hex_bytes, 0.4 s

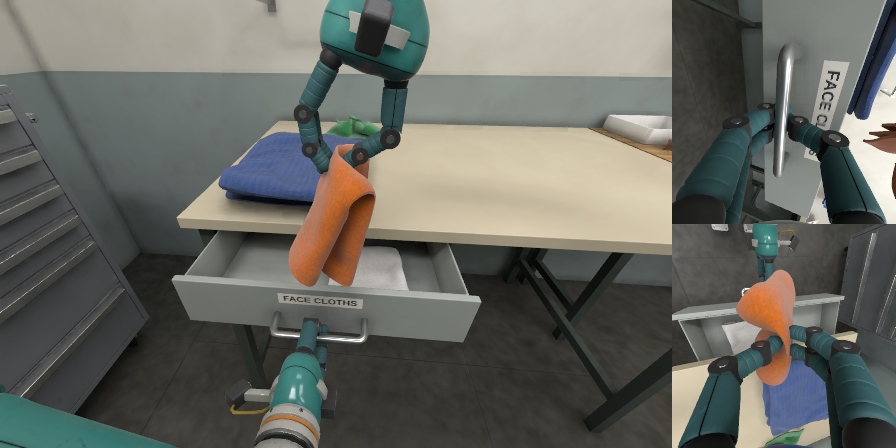R 1 107 280, -28 96 3, -96 -28 9, 5, tips 0 -10 143, 12 12 145, -12 12 145. L -31 371 253, 9 31 95, 1 -95 31, 0, tips 0 2 143, 12 0 145, -12 -1 144. Base. Head 6 34. Camera 1060, 0 56 83, 100 0 0

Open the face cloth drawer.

7B799790378A802800FFF8008008008008008008008008008007886A8800800800FFF800800800800800800800800800800800800800800
